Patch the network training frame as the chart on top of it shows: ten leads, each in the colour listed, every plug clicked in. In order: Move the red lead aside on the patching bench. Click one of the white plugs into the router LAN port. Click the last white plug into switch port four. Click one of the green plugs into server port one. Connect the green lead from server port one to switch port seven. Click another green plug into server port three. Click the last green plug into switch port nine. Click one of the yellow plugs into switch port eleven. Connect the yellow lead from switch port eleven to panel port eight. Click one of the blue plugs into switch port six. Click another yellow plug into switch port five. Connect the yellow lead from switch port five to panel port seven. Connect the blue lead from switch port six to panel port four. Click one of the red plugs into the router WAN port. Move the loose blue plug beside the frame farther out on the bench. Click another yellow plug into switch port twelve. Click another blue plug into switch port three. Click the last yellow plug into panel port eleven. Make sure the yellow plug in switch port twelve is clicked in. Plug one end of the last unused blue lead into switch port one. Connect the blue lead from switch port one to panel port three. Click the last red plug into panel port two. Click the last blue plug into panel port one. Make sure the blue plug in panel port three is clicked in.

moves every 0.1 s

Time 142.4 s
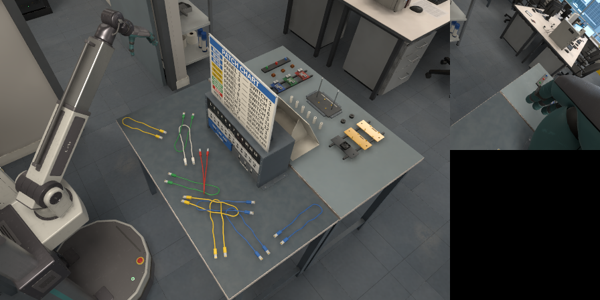C553 R404729571501600501567499574093t515490622i521603619m504605623r487605619l472601598e378694530

R501500500
R501497500
R502491500e500490500
R502483499e500483500
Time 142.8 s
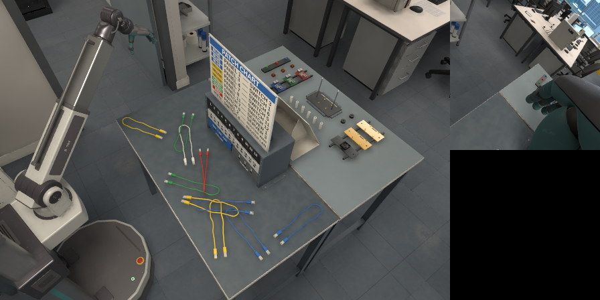C553 R404726571501600501567499574093t515490622i521603619m504605623r487605619l472601598e378692530

R501477499e500477500
R501475500e500475500
R501474500e500475501
R502478500e501478500
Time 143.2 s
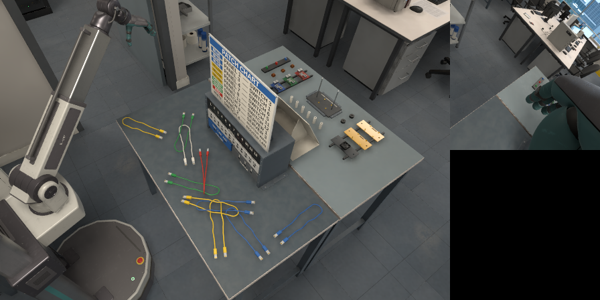C553 R404715571501600501567499574093t515490622i521603619m504605623r487605619l472601598e378681530

R502484499e500484500
hold
hold
R501500500
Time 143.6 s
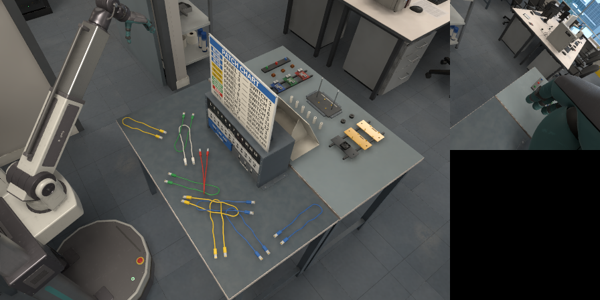C553 R404713571501600501567499574093t515490622i521603619m504605623r487605619l472601598e378677530

hold
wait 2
Ri499500500m500496501r500499500
Ri497500500m500479500r500485503l500495503
Ri496500500m501449487r500456498l502473507
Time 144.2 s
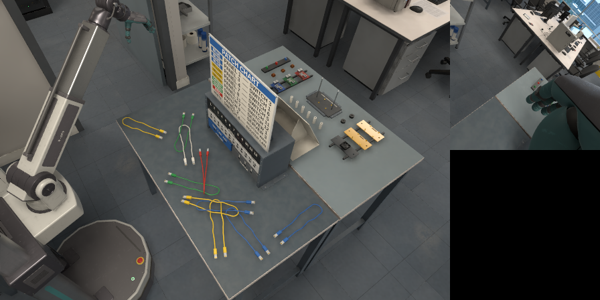C553 R404712571501600501567499574093t515490622i520603619m504598624r487601620l472600599e378677530

Ri496500500m502443471r503435474l506447497
Ri497500500m502459470r504446459l509442476
Rm501482480r503472466l507461470
Rr501492480l505483475
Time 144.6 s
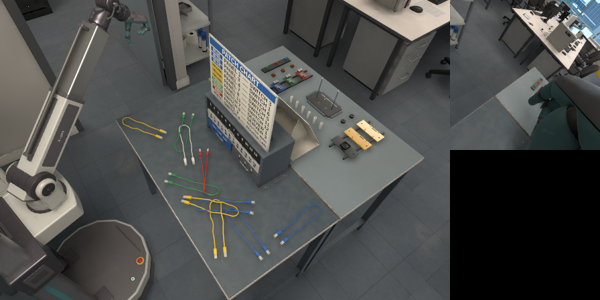C553 R404712571501600501567499574067t515490622i516603619m506540594r491534587l479537584e378677530

Rm500496493r500498493
R503501498t500501500i500499500r501499495l502498494
R508510488501502501500t500505500i500496501
R515520475501504503500t500508500i500493502
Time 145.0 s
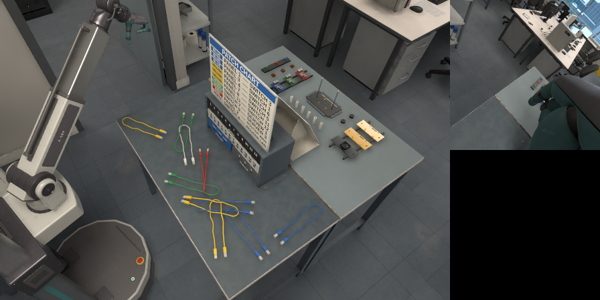C553 R405714569500600501568499574062t515492622i516602619m506536588r492532578l481532572e379679528

R521529464502505504500t500510500i500491503
R525534457502506504500t500511500
R525536454502506504500t500511500i500494501
R525537455502506503500t500511500i499493501
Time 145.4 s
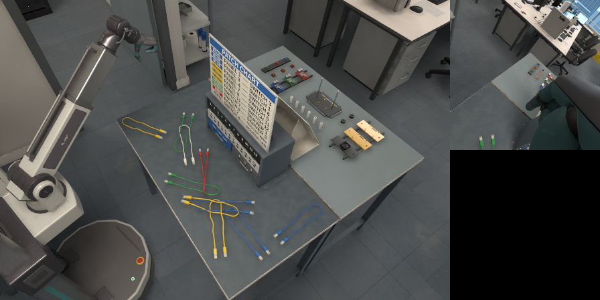C553 R415728552494600505574501568045t515505622i516592622m506536587r492531578l481532571e387692512

R524537455502507503500t500509500i499492501
R524536455502507503500t500507500i500492501
R524536455502507503500t500505500i500491501
R524536455502507503500t500504500i500490500
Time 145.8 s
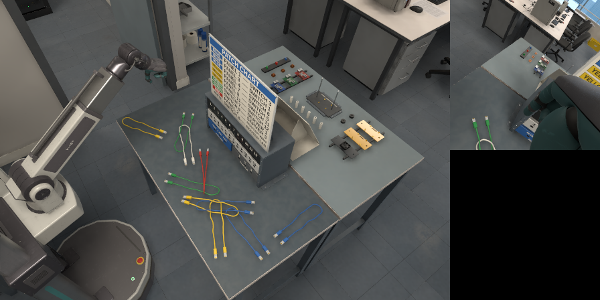C553 R425745532490599510580502560030t515514622i515582623m506536587r492531578l481532571e394707493

R524536455502507503500t500504500i500489500
R524536455502507502500t500505500i500491500
R524536455502508502500t500506500i500495500
R523537455502508502500t500507500i500495500
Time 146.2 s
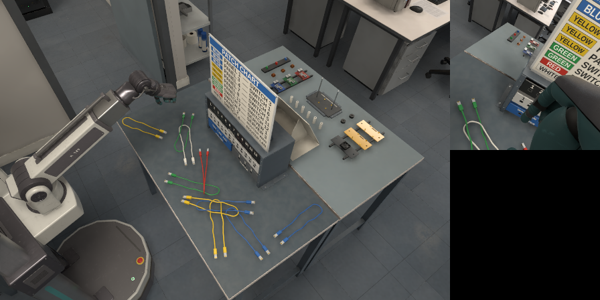C553 R435761512488598515586503551018t515520622i515571623m506536587r492531578l481532571e400722475

R522537454502508501500t500507500
R522536454502509501500t500504500
R521536455502509501500t500502499i500496499
R521536454502509500500t500502500i499500500
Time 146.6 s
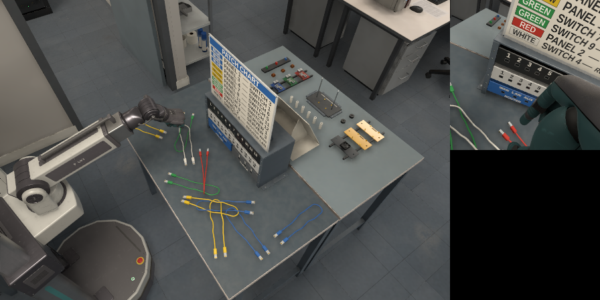C553 R445777492487597521592503539010t515526622i515567623m506536587r492531578l481532571e405736458

R520536454502509500500
R520536454502509500500i500502500
R520536454502509500500
R520536454502509499500
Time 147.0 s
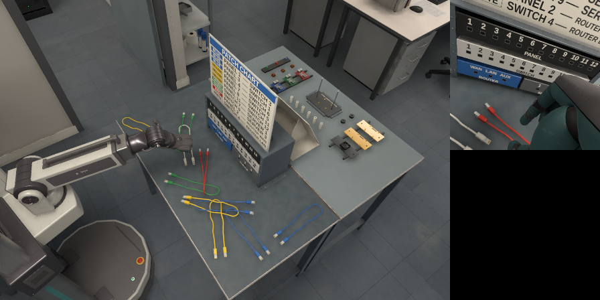C553 R453793472490596527596502527009t515528622i515567623m506536587r492531578l481532571e409750441

R521536455502510499500
R521536455502510499500
R521536454501510499500
R520535455501510500500
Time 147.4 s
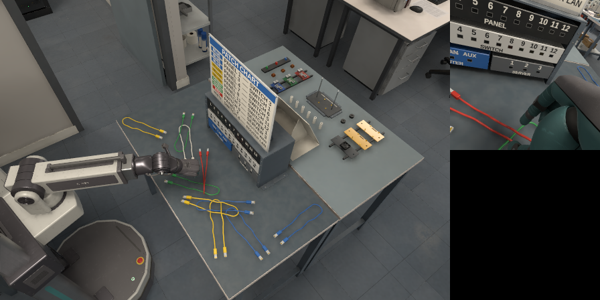C553 R463809451495595532599501513009t515528622i515567623m506536587r492531578l481532571e413764426

R517532460501509500500
R514527467501507499500
R508516480500504499500
hold
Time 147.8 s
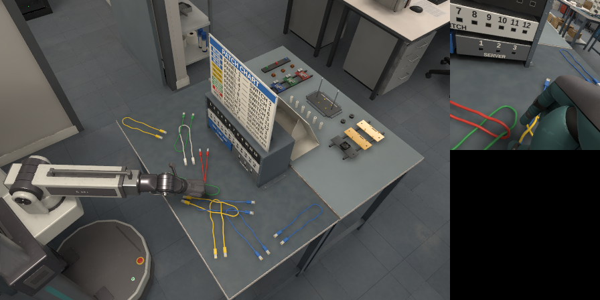C553 R468820437499594535600500502009t515528622i515567623m506536587r492531578l481532571e416773416

R501500501499501500500
hold
hold
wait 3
R501500502
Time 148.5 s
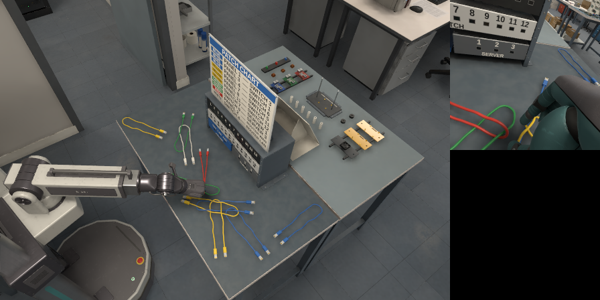C553 R469820436499594534600500502009t515528622i515567623m506536587r492531578l481532571e416773416

hold
hold
hold
R506507509
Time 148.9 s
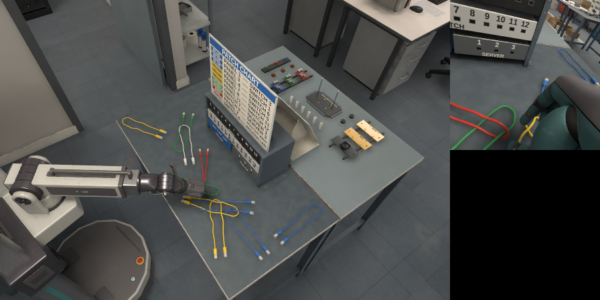C553 R469820437499594534600500502009t515528622i515567623m506536587r492531578l481532571e416773416

R511514516
R513517519
R513517518
R511518517
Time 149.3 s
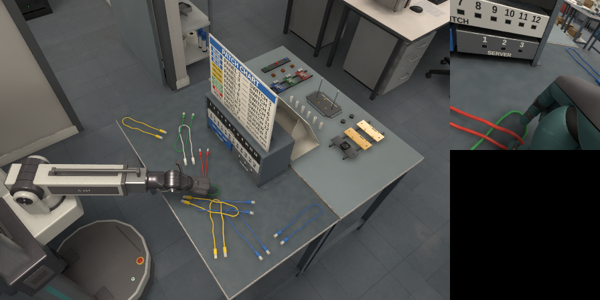C553 R474828445499594534600500502009t515528622i515567623m506536587r492531578l481532571e422779422

R509520514
R505523508
R502523503
R500516501
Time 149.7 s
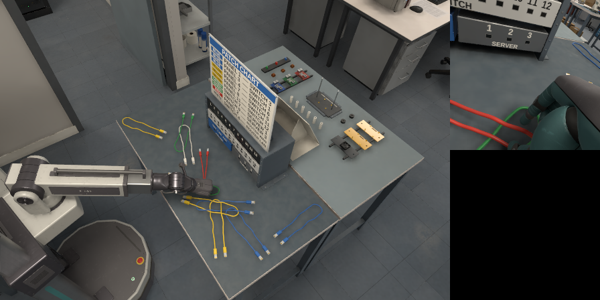C553 R476837448499594534600500502009t515528622i515567623m506536587r492531578l481532571e424787425

R500507501
R500503501
hold
hold
hold
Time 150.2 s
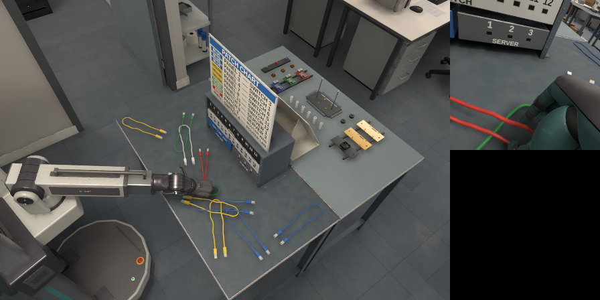C553 R476839448499594534600500502009t515528622i515567623m506536587r492531578l481532571e424789425

Rt500504500
Rt500506499i500499500
hold
Rt500505500
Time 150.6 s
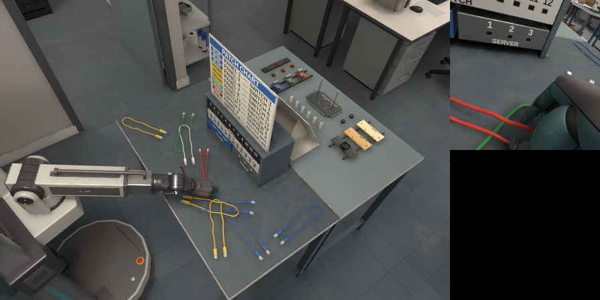C553 R476839448499594534600500502003t515533622i515567623m506536587r492531578l481532571e424789425

hold
Rt500503500i500499500
Rt500504500
Rt500504500
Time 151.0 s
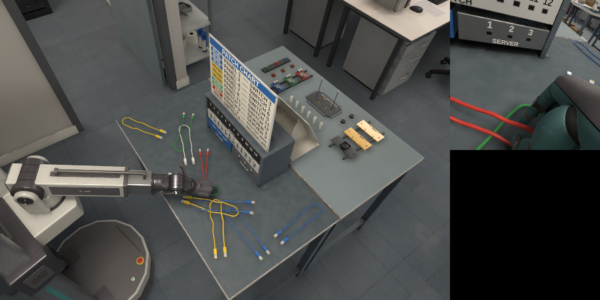C553 R476839448499594534600500502000t516537622i516566623m506536587r492531578l481532571e424789425

Ri500499500
Rt500504500i500499500
Rt499504500i500499500
Rt499504500i500498500
Rt499504500i500498500
Ri500496499
Ri501495499
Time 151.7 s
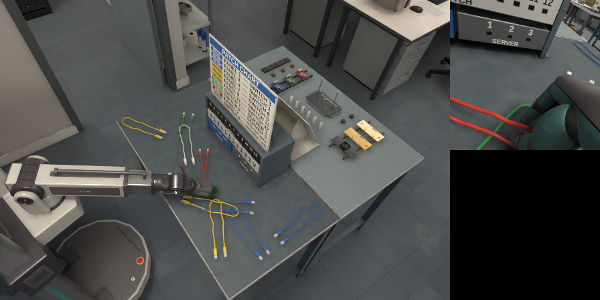C553 R476839448499594534600500502000t515540623i516561622m506537588r492531578l481532571e424789425

Ri500497500
Ri500503501
Ri499503501
Ri500499500
Ri501496499
Ri501495499
hold
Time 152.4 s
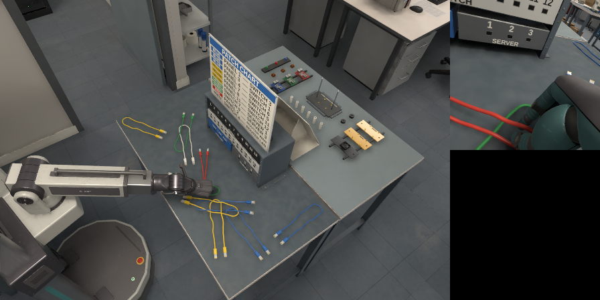C553 R476839448499594534600500502000t515540624i517558621m506537588r492531578l481532571e424789425

R501493499i499505501
R501480496i499502500
R500467494i500498499
R500459492501500500500t499506499i500498500
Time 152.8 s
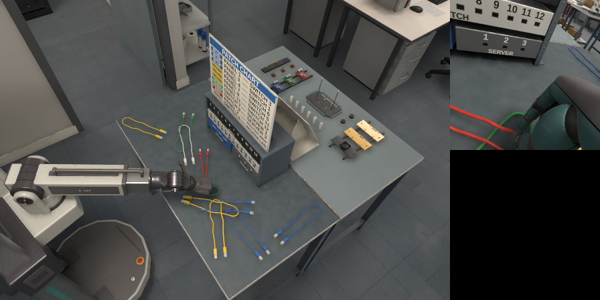C553 R476828445499594534600500502000t515540624i516558621m506537588r492531578l481532571e424782424

R500456491501499500500t499508498i499505501
R500456491501499500500
R499455491502499500500i500501500
R499455492t499502498i500496499
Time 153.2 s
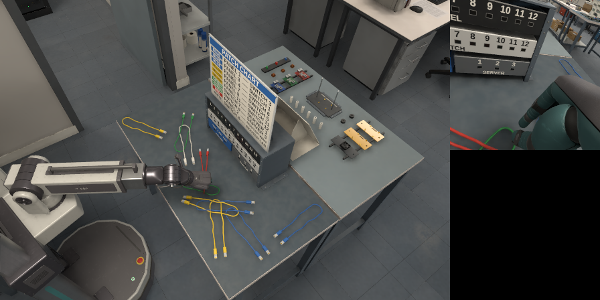C553 R475808441499593536600500503000t516542624i516562622m506538588r492531578l481532571e423766419

R500456494502499501500i500497499
R500455498502499501500i499503501
R500454502503498500500
R499455505503498500500
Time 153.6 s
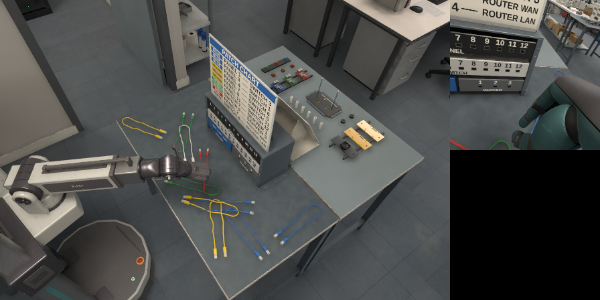C553 R475788440498592539600500505000t516541622i516563622m506537587r492531578l481532571e424750417

R499455506503498500500i500499500
R500455506503498500500i500496499
R500455507503498501500i501495499
R500455507503498501500
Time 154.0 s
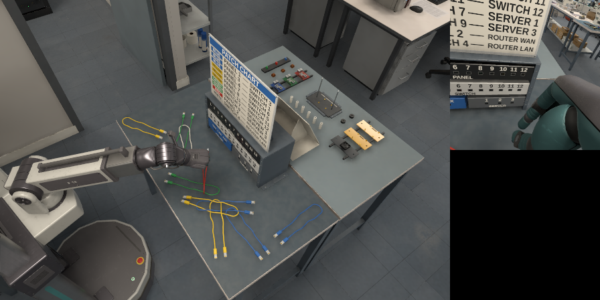C553 R474767443497590543600500507000t516541622i516559622m506537587r492531578l481532571e424734416

R500455507t499500500i499503501
R500456507502498500500
R499459507503498500500
R500464506503498501500i500498499
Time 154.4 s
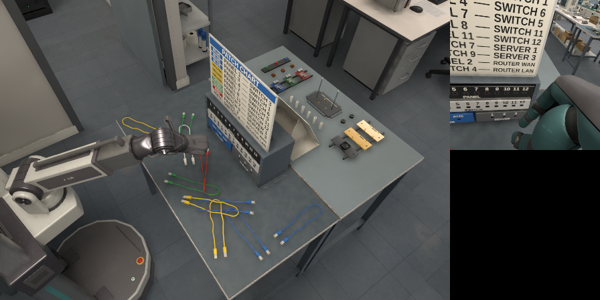C553 R473748445496589546600500510000t516540623i516563622m506537587r492531578l481532571e426718417

R500475504i501496499
R501489502i500499500
Ri499505501
Ri499504501
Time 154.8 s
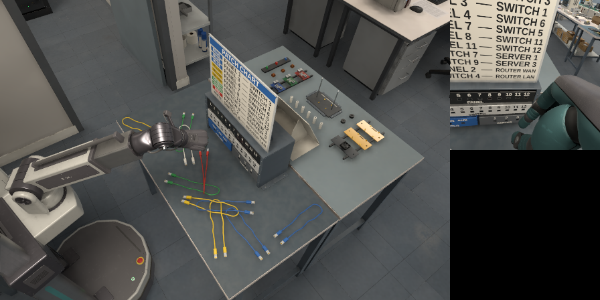C553 R473744446495588547599500511000t516540623i516562622m506537587r492531578l481532571e427712417

Ri500499500
Ri501496499
Ri501495499
hold
Ri499504501
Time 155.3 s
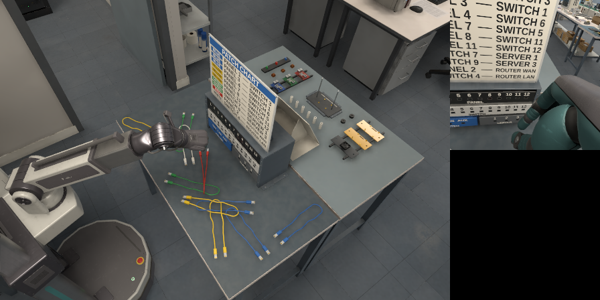C553 R473744446495588547599500511000t516540623i516559621m506537587r492531578l481532571e427713417

hold
Ri499503501
Ri500497500
Ri501496499
Rt500497499
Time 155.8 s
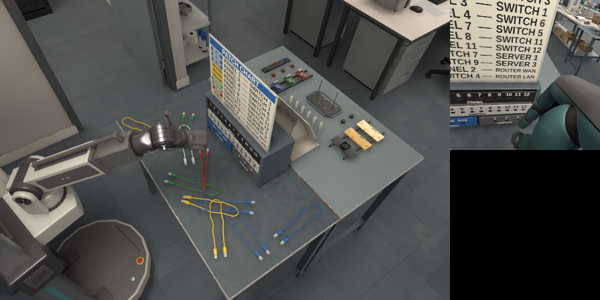C553 R473744446495588547599500511000t516540623i516560622m506537587r492531578l481532571e427713417

R501515502t500493499i500502500
R502537503498501500500t500490499i499507501
R503550503497502500500t500490500i499508502
R503552503497502500500
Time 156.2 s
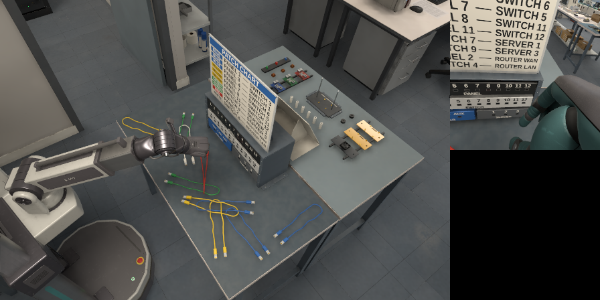C553 R474757446495589545600501509005t515531622i516565622m506536587r492531578l481532571e426724418

R503551503497502499500
R503551503497502499500
R503551503497502500500
R503551502
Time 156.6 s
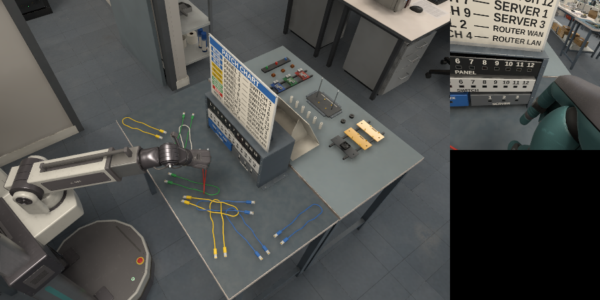C553 R476780447497591542600500507009t515528622i516568623m506536587r492531578l481532571e425742421

R503551502497502500500
R503551503
R503551503497502499500
R503550502497502499500
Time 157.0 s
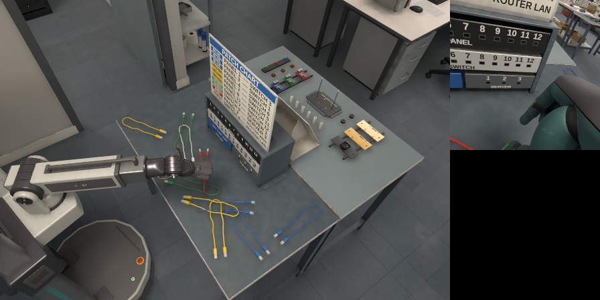C553 R477800448498592539600501505009t515528622i516568623m506536587r492531578l481532571e425760423

R502550502497502500500
R503551503497502500500
R502551503497501500500
R501551502
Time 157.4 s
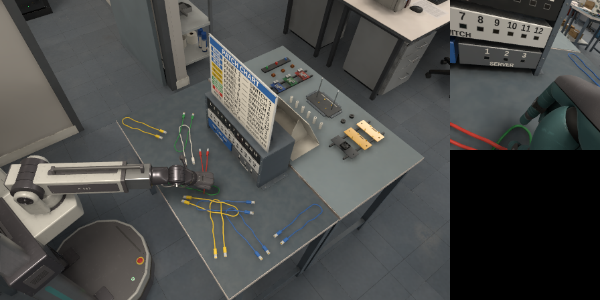C553 R478826448499594535600500502009t515528622i516568623m506536587r492531578l481532571e426778425

R501541501
R501526500
R500515500
R500510501
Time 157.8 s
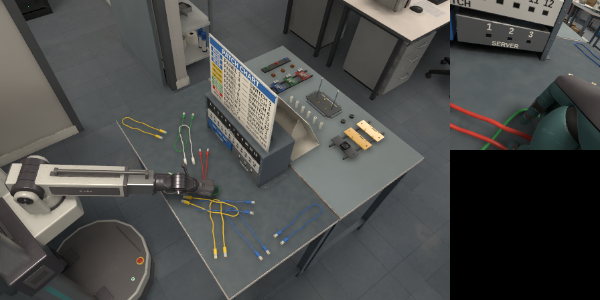C553 R478838448499594535600500502009t515528622i516568623m506536587r492531578l481532571e426789425

R500507501
R500504501
hold
R501501501
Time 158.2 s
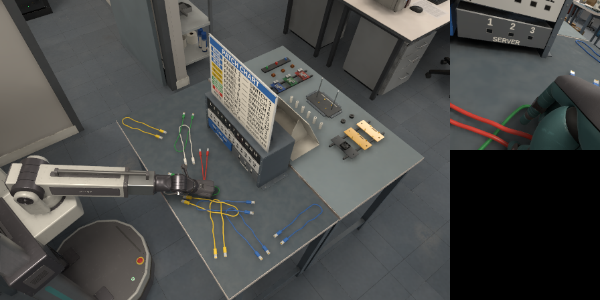C553 R478841449499594535600500502009t515528622i516568623m506536587r492531578l481532571e426791426

hold
Rm501500500
R500500500t500502500i500498500
Rt499505500i500495499
Rt499506500i500494499
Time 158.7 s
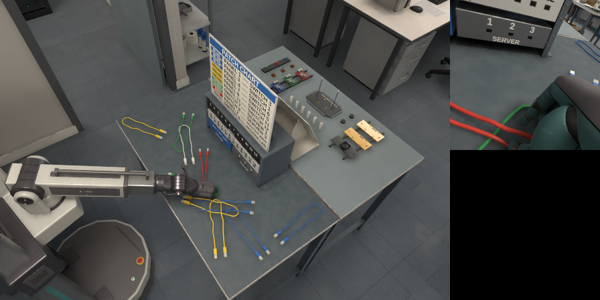C553 R478841448499594535600500502005t515531622i516564622m507536586r492531578l481532571e426791426

Rt500505500i500497500m499500500
Rt500505500i500501500
Rt500504500i500501500
Rt500504500i500497500
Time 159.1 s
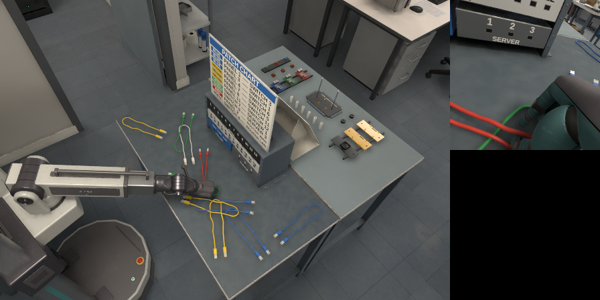C553 R478841448499594535600500502000t515536622i516563622m506536586r492531578l481532571e426791426

Rt500505500i500498500
Rt500505500i500501500
Rt500505500i500499500
Rt500505499i501496499
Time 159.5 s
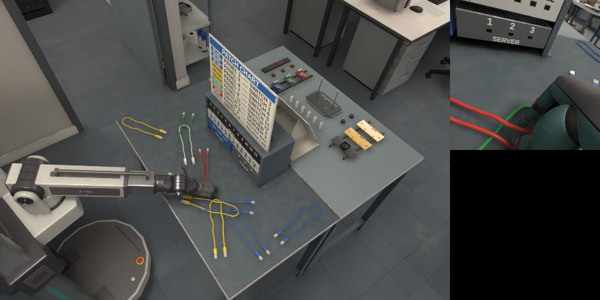C553 R478841448499594535600500502000t515539623i516562622m506537587r492531578l481532571e426791426

Rt500506499
Rt500506499
Rt500506499i499505501
Rt500507499i499506501
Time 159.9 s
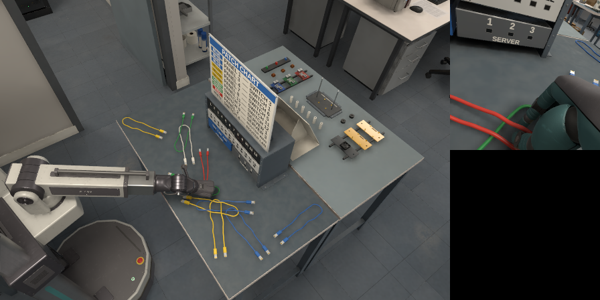C553 R478841448499594535600500502000t515541623i517559622m506537587r492531578l481532571e426791426

hold
Ri500501500
Rt500507498i500501500
Ri500502500
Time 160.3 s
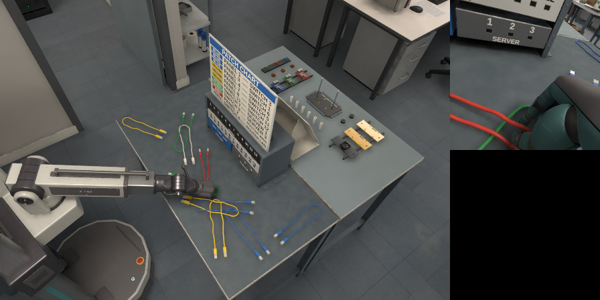C553 R478841448499594535600500502000t515541624i516564622m506538587r492531578l481532571e426791426

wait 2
Ri499502501
Rt500508496i500501500l501500499
Rt499503498i499505500l501500500
Rt500506498i500501500
Rt499505499
